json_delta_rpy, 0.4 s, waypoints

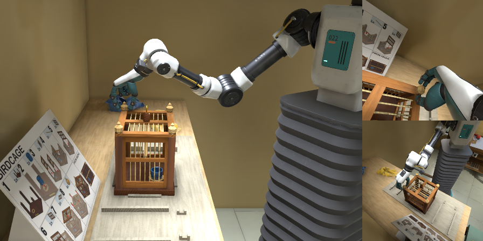R 531 -479 243, 0 -1 -100, 70 -71 0, 29, tips 14 25 124, 24 69 125, 6 69 125, -10 40 61, -22 40 55. Base. Camera 1028 574 621, -54 -77 -34, -83 56 5

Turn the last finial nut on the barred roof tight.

{"arm": {"position": {"x": -0.1, "y": 0.2, "z": 0.4}, "rotation": {"roll": 0.2, "pitch": 0.1, "yaw": 49.9}, "thumb": {"thumb_x": 1.0, "thumb_y": 0.0, "thumb_z": 0.0}, "index": {"index_x": 0.0, "index_y": 0.4, "index_z": 0.0}, "middle": {"middle_x": 0.0, "middle_y": 0.2, "middle_z": 0.0}, "ring": {"ring_x": 0.0, "ring_y": 0.1, "ring_z": 3.2}, "little": {"little_x": -0.1, "little_y": -0.1, "little_z": 2.7}}, "base": {"forward": -0.1, "left": 0.1, "turn_left": 0.0}}
